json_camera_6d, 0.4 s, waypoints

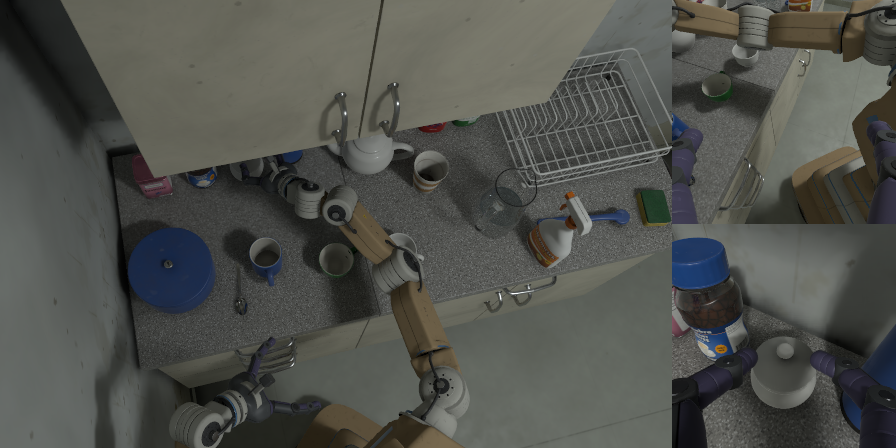R -206 -159 1570, -62 -45 64, 73 -63 27, 41, tips 0 -29 146, 0 29 146. L -85 286 1197, 59 -18 79, 60 75 -28, 126, tips 0 75 146, 0 -74 147. Camera 1554, 5 -35 -94
{"right": {"position": [-0.206, -0.159, 1.570], "rotation": [-0.280, -0.638, -0.717, 0.730, -0.627, 0.273], "gripper": 0.041, "thumb": [0.000, -0.029, 0.146], "index": [0.000, 0.029, 0.146]}, "left": {"position": [-0.085, 0.286, 1.197], "rotation": [0.543, -0.633, -0.553, 0.596, 0.754, -0.278], "gripper": 0.126, "thumb": [0.000, 0.075, 0.146], "index": [0.000, -0.074, 0.147]}}

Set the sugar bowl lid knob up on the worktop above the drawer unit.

{"right": {"position": [-0.215, -0.164, 1.590], "rotation": [-0.281, -0.638, -0.717, 0.730, -0.627, 0.273], "gripper": 0.035, "thumb": [0.000, -0.028, 0.146], "index": [0.000, 0.026, 0.146]}, "left": {"position": [-0.085, 0.286, 1.197], "rotation": [0.543, -0.633, -0.552, 0.596, 0.753, -0.278], "gripper": 0.126, "thumb": [0.000, 0.075, 0.146], "index": [0.000, -0.074, 0.147]}}
